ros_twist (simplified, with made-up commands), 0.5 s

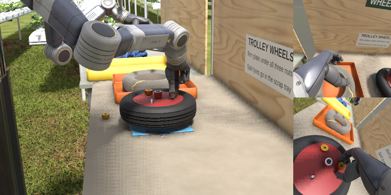R 498 -69 107, 0 -1 -100, 26 97 -1, 36, tips 15 21 124, 24 72 125, 7 73 125, -10 41 65, -22 39 59. L 460 311 241, 23 -64 -73, -96 -27 -6, 65, tips 15 -7 124, 21 -87 125, 4 -87 126, -13 -87 122, -28 -89 109. Base. Camera 291 -1253 457, 9 95 -29, 99 -11 -3

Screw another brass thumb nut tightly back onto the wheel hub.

right_twist: {linear: {x: 0.000, y: 0.000, z: -0.001}, angular: {x: -0.02, y: 0.00, z: 2.08}}
right_gripper: {position: 0.020}
right_thumb: {thumb_x: 0.001, thumb_y: 0.017, thumb_z: 0.000}
right_index: {index_x: 0.000, index_y: -0.012, index_z: 0.000}
right_middle: {middle_x: 0.000, middle_y: -0.013, middle_z: 0.000}
right_ring: {ring_x: 0.000, ring_y: 0.000, ring_z: 0.000}
right_little: {little_x: 0.000, little_y: 0.000, little_z: 0.000}
left_twist: {linear: {x: 0.001, y: 0.000, z: 0.000}, angular: {x: 0.00, y: 0.00, z: 0.00}}
left_gripper: {position: 0.065}
left_thumb: {thumb_x: 0.000, thumb_y: 0.000, thumb_z: 0.000}
left_index: {index_x: 0.000, index_y: 0.000, index_z: 0.000}
left_middle: {middle_x: 0.000, middle_y: 0.000, middle_z: 0.000}
left_ring: {ring_x: 0.000, ring_y: 0.000, ring_z: 0.000}
left_little: {little_x: 0.000, little_y: 0.000, little_z: 0.000}
cmd_vel: {linear: {x: 0.000, y: 0.000}, angular: {z: 0.000}}
